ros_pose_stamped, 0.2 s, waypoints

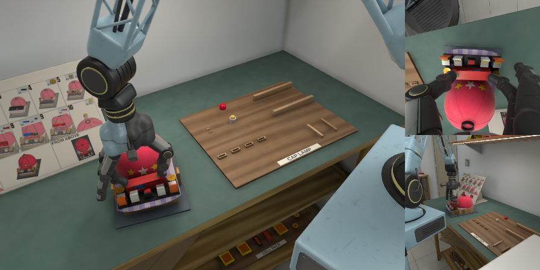R 571 236 105, -5 -2 -100, 51 86 -4, 70, tips 0 -48 174, 30 98 175, 0 45 177, -30 95 176. Camera 77 481 656, 56 -52 -64, -71 -70 -6
pose: {position: {x: 0.5706, y: 0.2358, z: 0.1048}, orientation: {x: -0.266, y: -0.964, z: 0.015, w: 0.022}}
gripper: {position: 0.0699}
thumb: {thumb_x: 0.0000, thumb_y: -0.0481, thumb_z: 0.1743}
index: {index_x: 0.0303, index_y: 0.0983, index_z: 0.1752}
middle: {middle_x: 0.0000, middle_y: 0.0451, middle_z: 0.1771}
ring: {ring_x: -0.0303, ring_y: 0.0949, ring_z: 0.1759}

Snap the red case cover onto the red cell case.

pose: {position: {x: 0.5727, y: 0.2351, z: 0.1037}, orientation: {x: -0.270, y: -0.962, z: 0.014, w: 0.022}}
gripper: {position: 0.0548}
thumb: {thumb_x: 0.0000, thumb_y: -0.0402, thumb_z: 0.1731}
index: {index_x: 0.0303, index_y: 0.0979, index_z: 0.1754}
middle: {middle_x: 0.0000, middle_y: 0.0327, middle_z: 0.1756}
ring: {ring_x: -0.0303, ring_y: 0.0945, ring_z: 0.1760}
